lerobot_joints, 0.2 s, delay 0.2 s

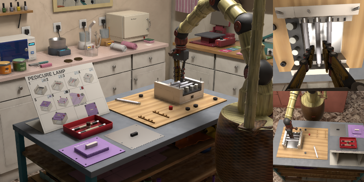R joints 24 27 27 73 0 52 73, 643 -276 131, 1 -1 -100, 99 -14 1, 23. Torso joints 264. Base. Camera -692 1731 844, 61 -73 -31, -77 -64 0
{"j1.pos": 24.3, "j2.pos": 27.3, "j3.pos": 26.9, "j4.pos": 73.2, "j5.pos": -0.1, "j6.pos": 51.6, "j7.pos": 73.5, "grip.pos": 18, "t1.pos": 264.2, "forward.pos": 0.0, "left.pos": 0.0, "turn_left.pos": 0.0}

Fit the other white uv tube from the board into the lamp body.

{"j1.pos": 21.0, "j2.pos": 25.9, "j3.pos": 24.0, "j4.pos": 71.6, "j5.pos": -0.2, "j6.pos": 57.5, "j7.pos": 66.2, "grip.pos": 22, "t1.pos": 264.1, "forward.pos": 0.0, "left.pos": 0.1, "turn_left.pos": 0.0}
